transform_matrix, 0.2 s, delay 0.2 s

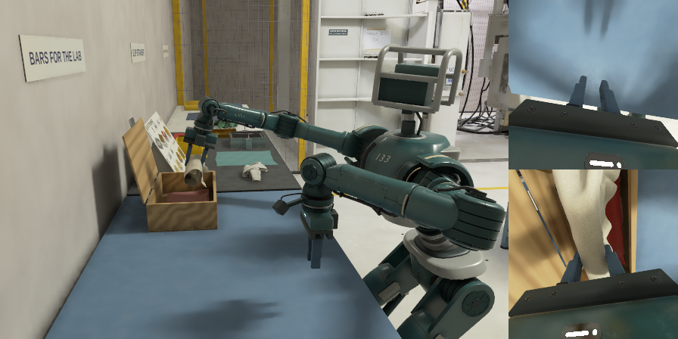R 656 -297 174, 28 0 -96, -96 -1 -28, 39. L 368 315 112, 1 0 -100, 0 -100 0, 26. Base. Camera 578 1148 563, -9 -96 -28, -100 9 0
right matrix: 0.010 -0.960 0.279 0.656 -1.000 -0.010 0.002 -0.297 0.001 -0.279 -0.960 0.174; gripper: 0.039
left matrix: 1.000 -0.003 0.013 0.368 -0.003 -1.000 -0.003 0.315 0.013 0.003 -1.000 0.112; gripper: 0.026
base: 0.000 0.000 0.000

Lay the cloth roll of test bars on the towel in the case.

right matrix: 0.010 -0.960 0.280 0.656 -1.000 -0.010 0.002 -0.298 0.001 -0.280 -0.960 0.175; gripper: 0.030
base: 0.010 -0.001 0.000
